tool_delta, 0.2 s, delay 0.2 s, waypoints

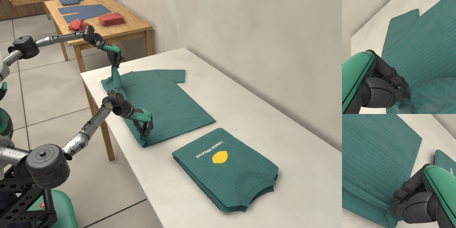R -145 728 857, 0 100 0, 89 0 46, 0, tips 14 40 125, 21 53 126, 3 51 125, -12 47 122, -28 49 109. L -325 644 1314, -1 100 0, -88 -1 -47, 0, tips 15 -40 126, 22 -53 126, 3 -50 125, -12 -47 122, -27 -49 110. Base. Camera 793, -2 60 80, 100 4 0

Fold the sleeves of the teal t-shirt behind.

R499497500500500500501t505538480i498477489m502490494r500500500l500501500 L499503499501500500501t505461479i496523490m502509495r500500500l500500500 B500500500
